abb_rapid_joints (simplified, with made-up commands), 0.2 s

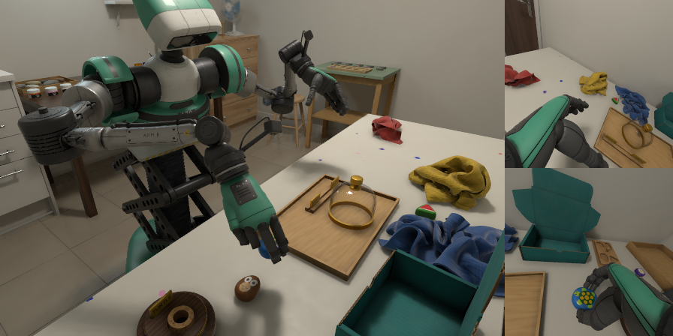R joints 105 46 -82 85 57 -66 76, 724 -213 92, 15 26 -95, 89 -45 1, 38, tips 15 18 125, 24 70 125, 6 71 125, -10 42 56, -22 42 51. L joints 39 57 7 139 51 -95 109, 522 256 206, 52 -57 -64, -62 -76 18, 96, tips 15 12 123, 21 -106 124, 4 -106 125, -13 -107 122, -28 -104 102. Torso joints 113. Base. Camera 1000 -544 469, -62 63 -46, 71 70 0
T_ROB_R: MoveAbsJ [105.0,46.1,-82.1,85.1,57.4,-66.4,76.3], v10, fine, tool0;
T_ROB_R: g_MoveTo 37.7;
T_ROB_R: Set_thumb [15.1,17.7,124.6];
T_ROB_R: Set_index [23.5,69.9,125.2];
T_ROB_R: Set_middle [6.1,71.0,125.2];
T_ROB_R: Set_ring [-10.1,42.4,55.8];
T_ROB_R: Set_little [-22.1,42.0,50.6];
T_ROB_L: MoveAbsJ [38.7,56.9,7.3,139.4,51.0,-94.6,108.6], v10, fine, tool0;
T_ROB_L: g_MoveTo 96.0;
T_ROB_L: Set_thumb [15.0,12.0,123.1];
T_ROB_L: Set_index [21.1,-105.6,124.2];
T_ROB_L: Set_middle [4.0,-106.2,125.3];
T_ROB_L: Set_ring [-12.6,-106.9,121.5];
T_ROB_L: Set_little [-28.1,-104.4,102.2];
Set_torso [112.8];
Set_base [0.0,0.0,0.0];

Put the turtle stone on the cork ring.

T_ROB_R: MoveAbsJ [106.5,51.6,-83.6,87.3,56.8,-68.4,80.4], v300, fine, tool0;
T_ROB_R: g_MoveTo 23.0;
T_ROB_R: Set_thumb [16.3,33.0,122.3];
T_ROB_R: Set_index [22.8,63.5,124.0];
T_ROB_R: Set_middle [5.9,64.3,123.1];
T_ROB_R: Set_ring [-10.5,41.9,56.5];
T_ROB_R: Set_little [-21.5,41.6,50.8];
T_ROB_L: MoveAbsJ [39.1,57.0,7.3,139.4,51.1,-94.7,108.7], v10, fine, tool0;
